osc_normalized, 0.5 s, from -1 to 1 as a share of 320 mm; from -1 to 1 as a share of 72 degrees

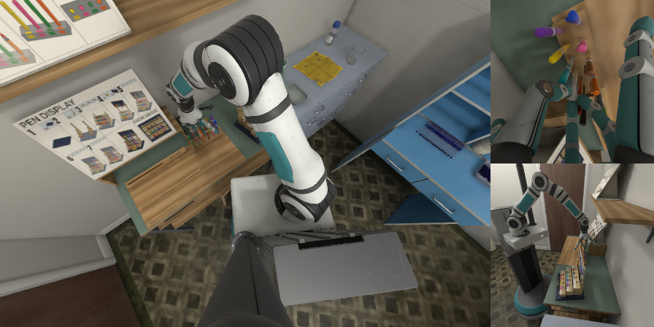R 500 378 1009, 11 6 -99, -72 69 -4, 15, tips 0 -15 146, 106 -35 135, 9 12 146, -10 12 147, -113 -36 129. Base. Camera -2 183 1705, 36 -4 -93, -11 -99 0

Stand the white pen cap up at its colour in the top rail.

[0.001, -0.002, -0.002, 0.000, 0.000, 0.000, 0.93, 0.000, 0.016, 0.000, 0.006, -0.001, -0.004, -0.009, -0.012, 0.000, 0.007, -0.011, 0.000, 0.000, 0.000, 0.000, 0.000, 0.000, 0.000]
